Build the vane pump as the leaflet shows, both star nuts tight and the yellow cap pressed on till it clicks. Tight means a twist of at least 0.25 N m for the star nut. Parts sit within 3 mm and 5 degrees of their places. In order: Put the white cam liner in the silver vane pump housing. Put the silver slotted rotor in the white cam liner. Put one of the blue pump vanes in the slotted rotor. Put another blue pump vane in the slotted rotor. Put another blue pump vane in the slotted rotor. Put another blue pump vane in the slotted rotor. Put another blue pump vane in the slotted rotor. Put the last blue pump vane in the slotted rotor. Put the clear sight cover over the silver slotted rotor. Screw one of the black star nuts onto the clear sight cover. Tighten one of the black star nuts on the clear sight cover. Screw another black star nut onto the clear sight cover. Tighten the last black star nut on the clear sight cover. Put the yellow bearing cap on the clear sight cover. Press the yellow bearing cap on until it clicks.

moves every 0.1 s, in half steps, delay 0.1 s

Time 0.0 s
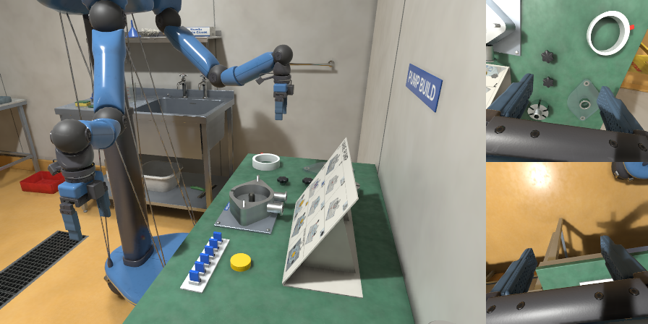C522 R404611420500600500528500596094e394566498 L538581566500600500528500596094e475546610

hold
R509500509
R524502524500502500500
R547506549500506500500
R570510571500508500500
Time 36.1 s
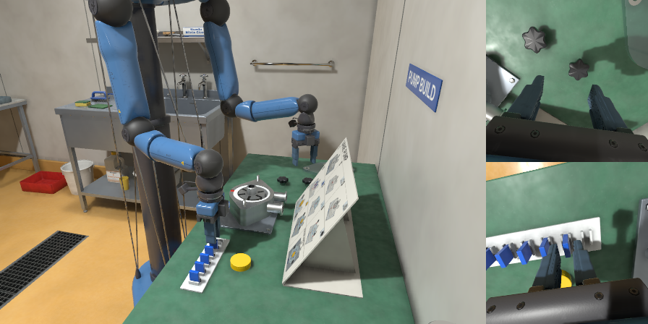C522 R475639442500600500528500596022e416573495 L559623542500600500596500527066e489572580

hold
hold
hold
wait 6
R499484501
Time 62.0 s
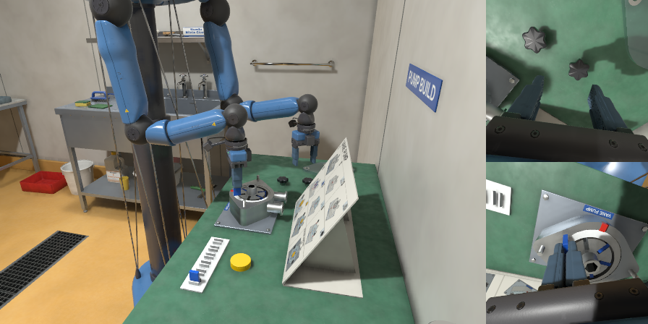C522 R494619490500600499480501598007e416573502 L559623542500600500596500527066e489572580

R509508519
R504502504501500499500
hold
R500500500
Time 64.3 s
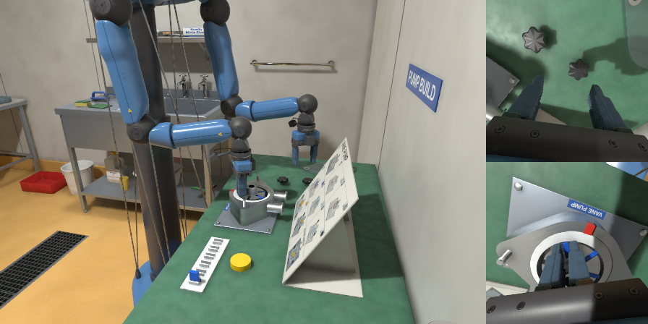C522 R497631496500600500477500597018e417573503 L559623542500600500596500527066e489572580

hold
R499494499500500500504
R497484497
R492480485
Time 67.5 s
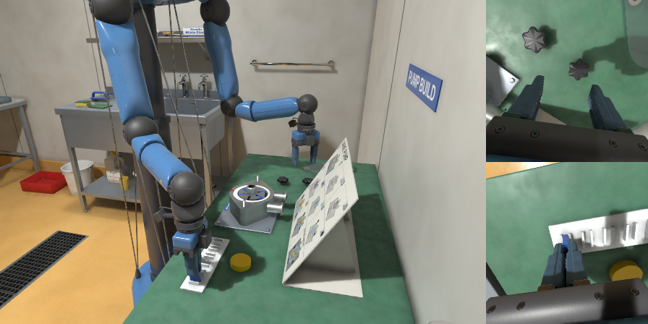C522 R466639410500600500528500596007e424568476 L559623542500600500596500527066e489572580

hold
hold
R500480500
R500462500
R500454503
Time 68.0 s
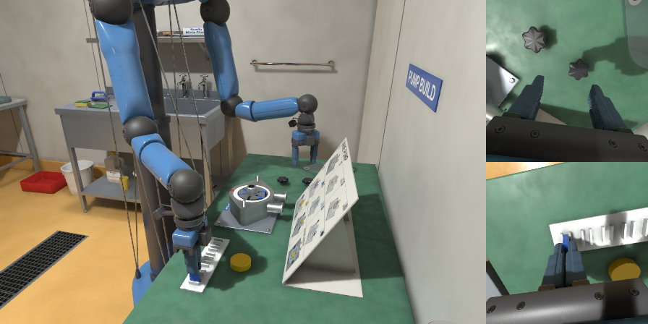C522 R466636409500600500528500596007e424568477 L559623542500600500596500527066e489572580

R503454508
R512460525
R522464547500504500500
R534464575500518500500
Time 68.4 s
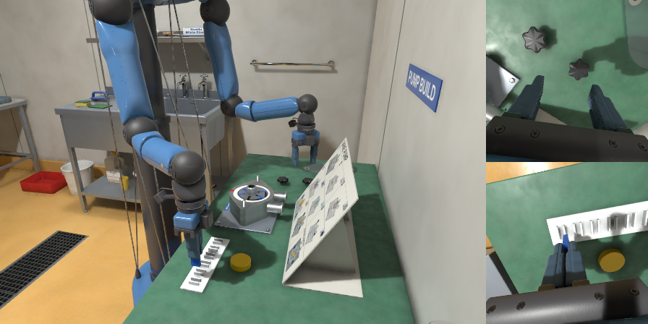C522 R468627413500600500528500596007e423569479 L559623542500600500596500527066e489572580

R543462597501536499500
R548464610501556499500
R550468614503572500500
R548474610503580500500
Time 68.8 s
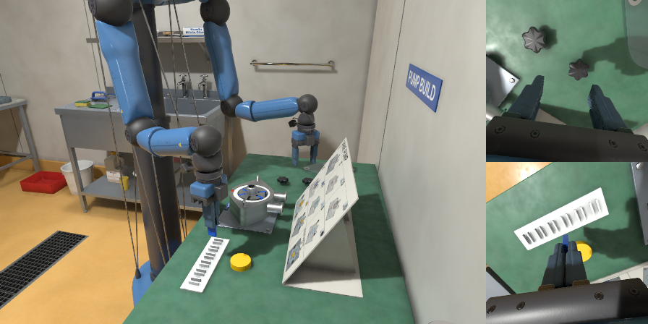C522 R479618438500600499564501577007e421572491 L559623542500600500596500527066e489572580

R548478607501584499500
R547484606501584499500
R548486604503582500500
R550492608503580500500
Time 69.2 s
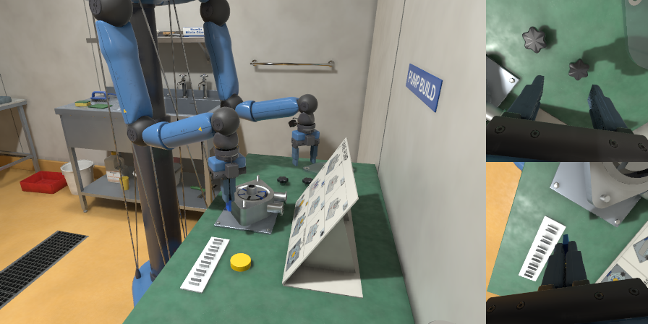C522 R488614459500600499595500531007e420572496 L559623542500600500596500527066e489572580

R553498614501578499500
R551508604501564499500
R544522587501544499500
R532530562501526499500
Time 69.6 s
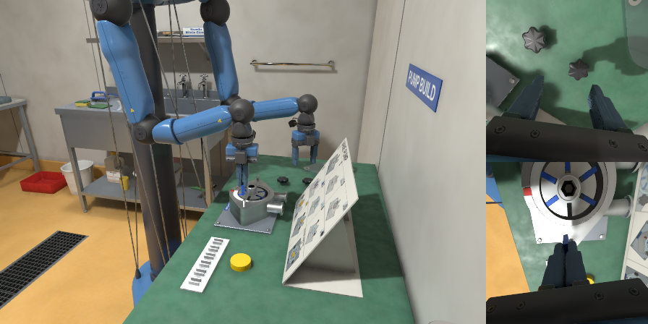C522 R499614482500600499598500480007e422572500 L559623542500600500596500527066e489572580

R520534535
R509526514
R503512503
hold
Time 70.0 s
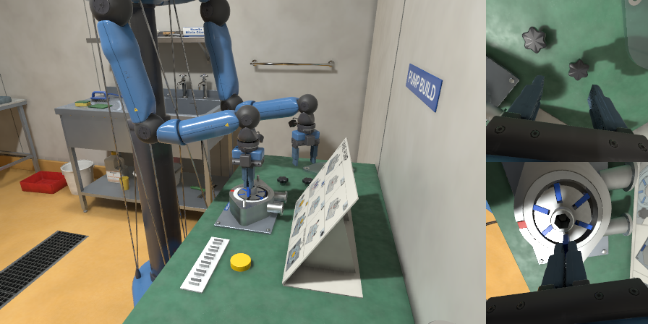C522 R502620489500600500596500472007e424572501 L559623542500600500596500527066e489572580

hold
hold
R500504500
R500508500500502500500
R500510500
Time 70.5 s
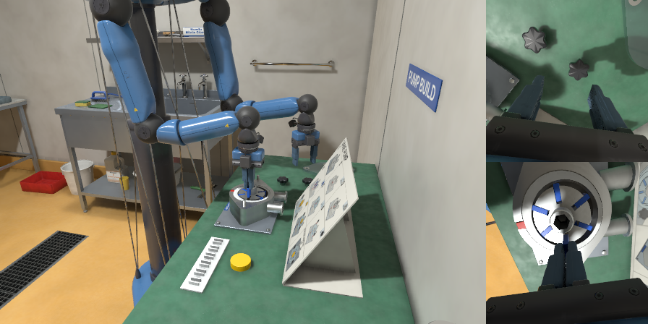C522 R503621489500600500596500472007e424572501 L559623542500600500596500527066e489572580

R499514501
R499520501
R500526500
R500530500
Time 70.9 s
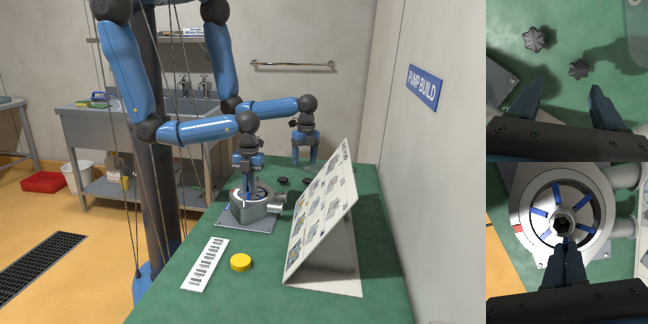C522 R502625489500600500596500472007e424572501 L559623542500600500596500527066e489572580

R500528500
R500520500
R500508500
R500502500
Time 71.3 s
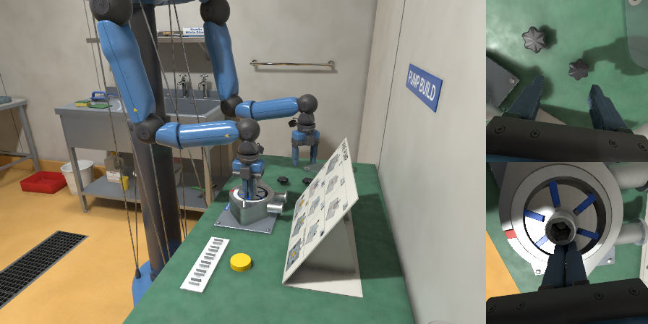C522 R502631489500600500596500472007e423572501 L559623542500600500596500527066e489572580

hold
hold
R500498500500500500511
hold
R500500500
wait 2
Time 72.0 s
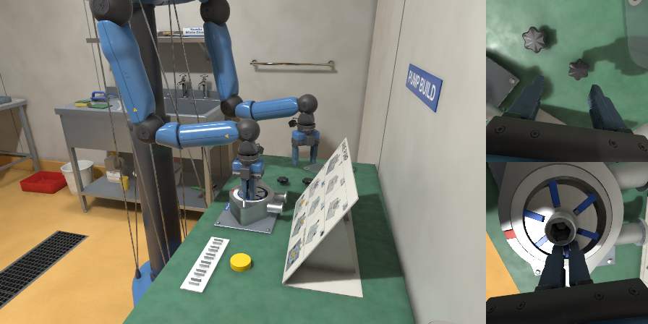C522 R502631489500600500596500472018e423572501 L559623542500600500596500527066e489572580

hold
R500496500500500500540 L501500501
R497486497500500500540 L510502512500502500500
R494474492500498500540 L525504526500506500500
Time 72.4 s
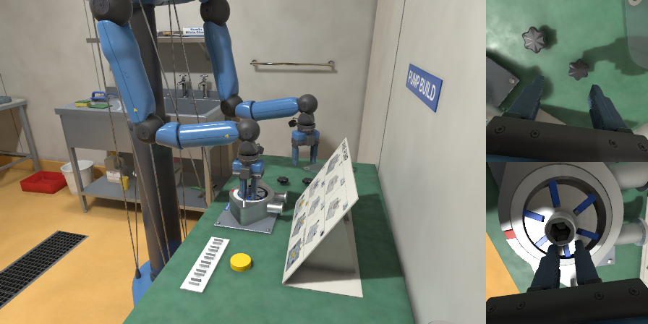C522 R503630489500600500596500472032e423572501 L559623542500600500596500527066e489572580

R479468473500496500529 L544510546500510500500
R463468449500490500500 L561514564500516500500
R446470426500470500500 L569518575500522500500
R434474406499448501500 L577520579501526499500
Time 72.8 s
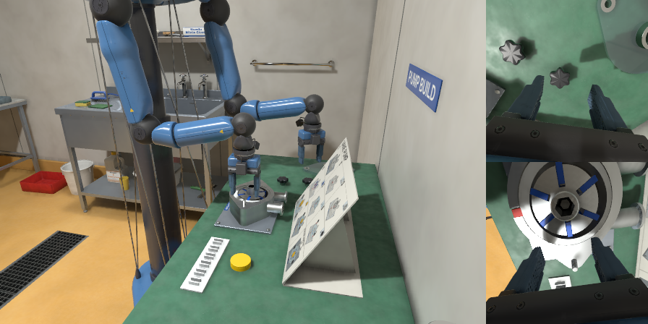C522 R498624483501600500597499476075e420573501 L568625552500600500598500519066e493571580

R428482401499432501500 L575524578501526499500
R430488402499424501500 L571524576500526500500
R431492406499420501500 L564524570501522499500
R433496408499418501500 L556526560501518499500
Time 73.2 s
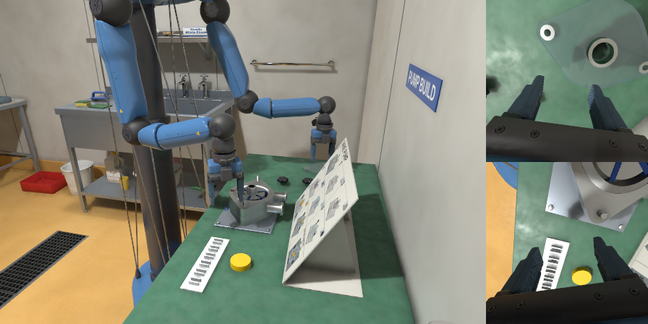C522 R483619462501600500597499523075e414573500 L584630569500600499600500499066e506568582

R434500406499418501500 L544524546501512499500
R434504404499420501500 L529520530501508499500
R432506402499424501500 L516516515
R434508404497434500500 L504508504
